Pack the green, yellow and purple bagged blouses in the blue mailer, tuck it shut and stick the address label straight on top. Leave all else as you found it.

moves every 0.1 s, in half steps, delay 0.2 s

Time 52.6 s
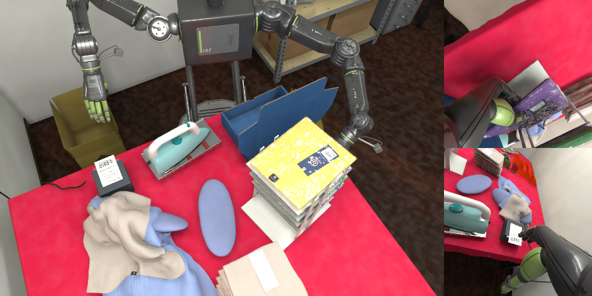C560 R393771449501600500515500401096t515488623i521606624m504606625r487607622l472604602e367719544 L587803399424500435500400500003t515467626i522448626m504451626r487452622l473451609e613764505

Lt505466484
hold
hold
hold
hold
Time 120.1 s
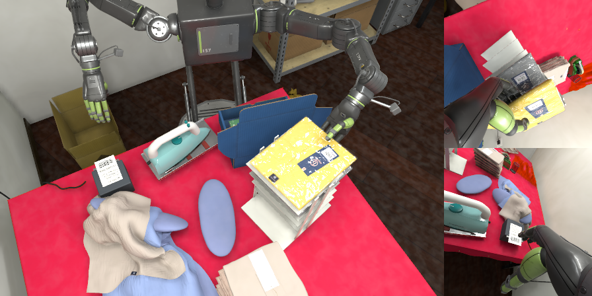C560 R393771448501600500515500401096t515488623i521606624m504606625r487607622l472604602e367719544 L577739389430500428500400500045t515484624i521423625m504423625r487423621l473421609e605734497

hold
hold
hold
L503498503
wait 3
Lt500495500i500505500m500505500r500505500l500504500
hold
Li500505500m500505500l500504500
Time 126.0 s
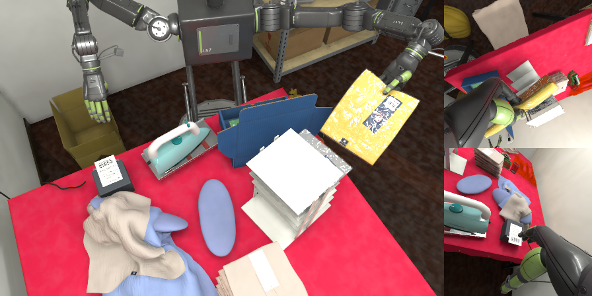C560 R394771449500600500515500401096t515488623i521606624m504606625r487607622l472604602e367719544 L626731431430502429499400499000t514464625i521449626m505449626r487452622l472451610e618735520

L539496570504500496500
L534494562504500496500
L527496549503500497500
L516496534503500497500
L509498519
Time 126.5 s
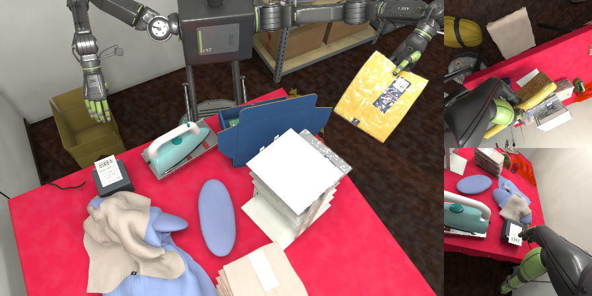C560 R394771449500600500515500401096t515488623i521606624m504606625r487607622l472604602e367719544 L638731451431508428495400495000t514464625i521449626m505449626r487453622l472451610e620736530

hold
hold
hold
hold
hold
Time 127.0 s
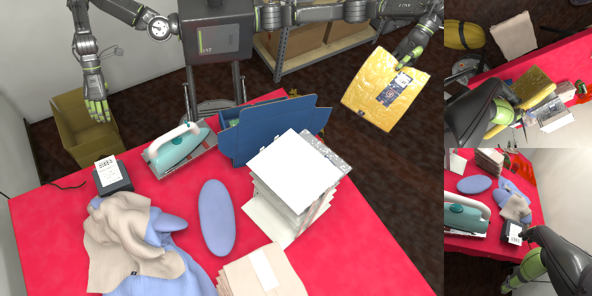C560 R394771449500600500515500401096t515488623i521606624m504606625r487607622l472604602e367719544 L639731453431509428494400494000t514463625i521449626m505449626r487453622l472451610e621736531

L494496497
hold
hold
hold
hold
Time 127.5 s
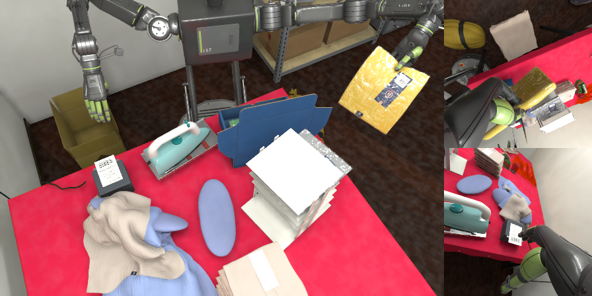C560 R394771449500600500515500401096t515488623i521606624m504606625r487607622l472604602e367719544 L639731453431509428494400494000t515463625i521449626m505449626r487453622l472451610e621736531

hold
hold
hold
hold
hold
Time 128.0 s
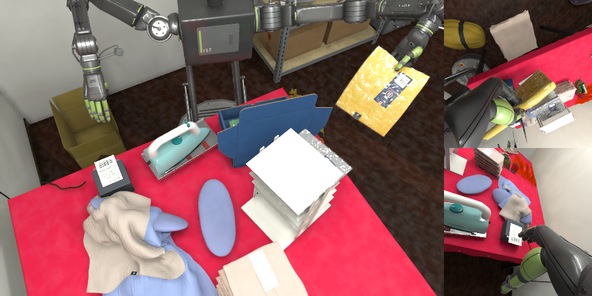C560 R394771449500600500515500401096t515488623i521606624m504606625r487607622l472604602e367719544 L639731453431509428494400494000t515464625i521449626m505449626r487453622l472451610e621736531

hold
hold
hold
hold
hold
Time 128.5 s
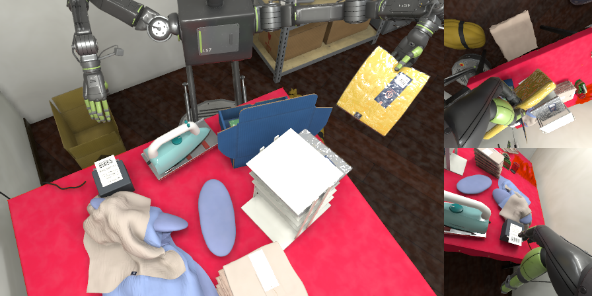C560 R394771449500600500515500401096t515488623i521606624m504606625r487607622l472604602e367719544 L639731453431509428494400494000t515464625i521449626m505449626r487453622l472451610e621736531

hold
L493502513
L487504529499498501500
L477506555
L470510576497498503500
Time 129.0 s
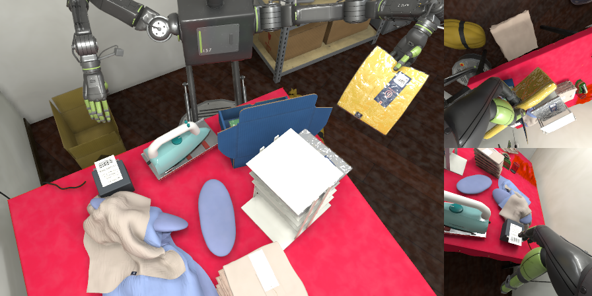C560 R394771449500600500515500401096t515488623i521606624m504606625r487607622l472604602e367719544 L638731455431509428494400494000t515464625i521449626m505449626r487453622l472451610e621737533

L462514588497498503500
L454516594
L441516583500504500500
L429516568500508500500e490556551
L414514552503512497500e491548534
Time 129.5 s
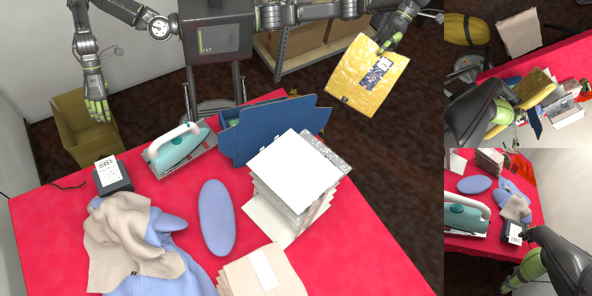C560 R394771449500600500515500401096t515488623i521606624m504606625r487607622l472604602e367719544 L628735476433506426495400496000t515464625i521449626m505449626r487453622l472451610e623753553

L404512539504516496500
L400512520504520496500
L399510505506522494500
L400506485506524494500
L399504466507524493500
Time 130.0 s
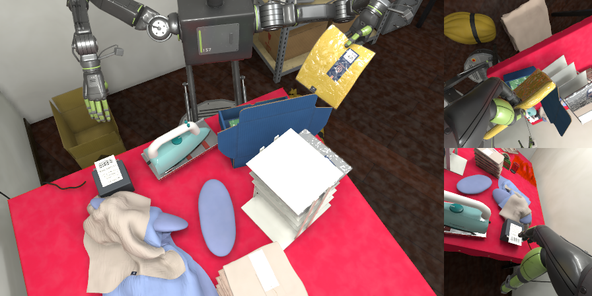C560 R394771449500600500515500401096t515488623i521606624m504606625r487607622l472604602e367719544 L604739487424510436492401494000t515464625i521449626m505449626r487453622l472451610e621764563

L404504454506524492500
L404502448506524492500
L404502445504522493500
L404504445504520493500
L404506445503518494500
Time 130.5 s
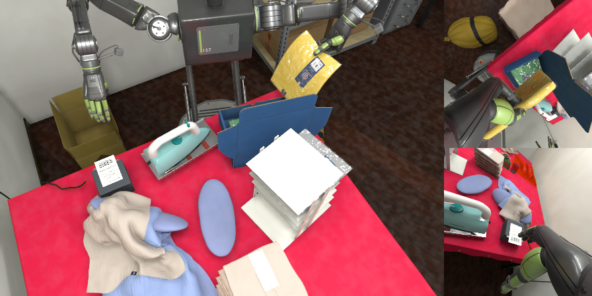C560 R394771449500600500515500401096t515488623i521606624m504606625r487607622l472604602e367719544 L577740478414520454482402491000t515464625i521449626m505449626r487453622l472451610e623755556

L408506444502516496500e495442433
L414508447500512497500e490446438
L425506453499510499500e486452442
L447504465499508499500
L467500477
